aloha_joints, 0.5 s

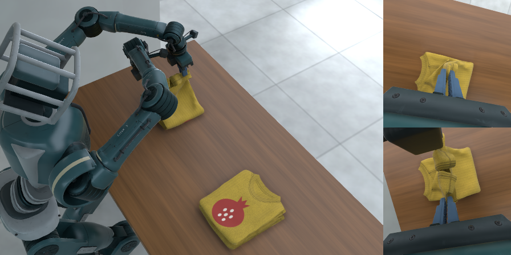R joints 122 -1 -107 85 107 -75 84, 457 82 951, 30 0 -95, -4 -100 -1, 4. L joints 111 15 -104 67 -77 83 48, 590 75 952, 21 0 -98, -3 -100 -1, 7. Torso joints 267. Base. Camera -117 -928 2132, 38 50 -78, 82 -57 4
[1.934, 0.260, -1.817, 1.161, -1.353, 1.442, 0.834, 0.07, 2.137, -0.024, -1.873, 1.481, 1.873, -1.301, 1.460, 0.04, 0.267, 0.000, 0.000, 0.000]

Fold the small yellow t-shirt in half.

[1.857, 0.381, -1.795, 1.212, -1.336, 1.349, 0.784, 0.06, 2.067, -0.185, -1.912, 1.311, 1.868, -1.368, 1.422, 0.06, 0.267, 0.000, 0.000, 0.000]
